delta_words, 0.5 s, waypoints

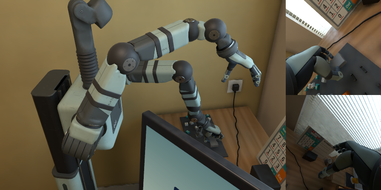R 291 501 801, 0 100 0, 99 0 -16, 81, tips 13 -10 103, 18 89 104, 3 90 105, -11 90 102. L 300 1021 1056, 1 100 -1, -100 1 -9, 20, tips 14 -16 91, 14 -60 92, 6 -36 56, -8 -34 50. Base. Camera 1065, -3 56 83, 100 6 0

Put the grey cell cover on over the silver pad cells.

R right 0 L left 126 up 6 away 60 tipaway 0 close 14t502482493i503516492m500499497r500499498
